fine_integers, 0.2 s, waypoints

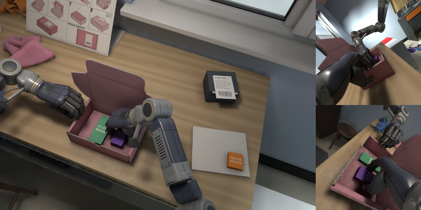R 469 -3 27, 0 0 -100, -4 100 0, 38, tips 15 19 124, 24 72 125, 6 72 125, -10 42 56, -22 42 51. L 449 162 72, 3 -54 -84, -4 84 -54, 23, tips 15 -28 124, 20 -66 125, 4 -66 125, -12 -67 121, -27 -68 109. Base. Camera 122 -223 807, 55 16 -82, 38 -92 8
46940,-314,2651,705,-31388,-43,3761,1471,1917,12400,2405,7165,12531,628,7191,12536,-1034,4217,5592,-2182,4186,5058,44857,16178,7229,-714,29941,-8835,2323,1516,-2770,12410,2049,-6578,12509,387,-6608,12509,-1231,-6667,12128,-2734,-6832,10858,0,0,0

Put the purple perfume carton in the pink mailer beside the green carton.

46952,-267,2515,699,-31378,-49,2262,1587,2944,12231,2315,6602,12425,564,6555,12330,-1055,4239,5570,-2131,4135,5139,44851,16209,6717,-737,30035,-8676,2038,1543,-2832,12423,2033,-6387,12464,487,-6208,12509,-1229,-6684,12133,-2738,-6847,10860,3,-4,-4
